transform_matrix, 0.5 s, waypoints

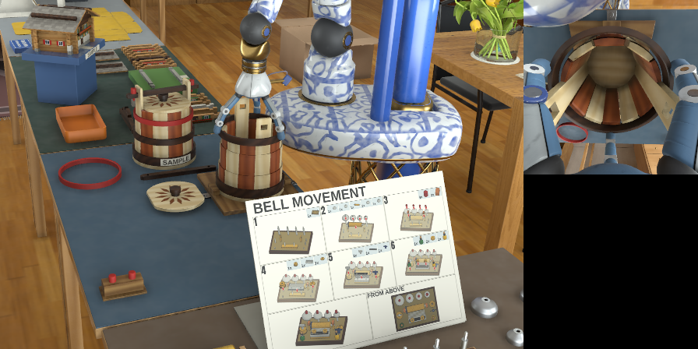R 273 208 181, 0 -2 -100, 17 98 -2, 142, tips 0 -92 141, 79 45 141, -79 45 141. Base. Camera 341 1925 899, -5 -89 -44, -100 4 4
matrix: -0.985 0.174 0.002 0.273 0.174 0.985 -0.017 0.208 -0.005 -0.017 -1.000 0.181; gripper: 0.142; thumb: 0.000 -0.092 0.141; index: 0.079 0.045 0.141; middle: -0.079 0.045 0.141
base: 0.000 0.000 0.000

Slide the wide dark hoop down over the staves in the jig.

matrix: -0.985 0.175 0.005 0.273 0.175 0.985 -0.008 0.208 -0.006 -0.007 -1.000 0.163; thumb: 0.000 -0.082 0.144; index: 0.066 0.038 0.147; middle: -0.065 0.037 0.147
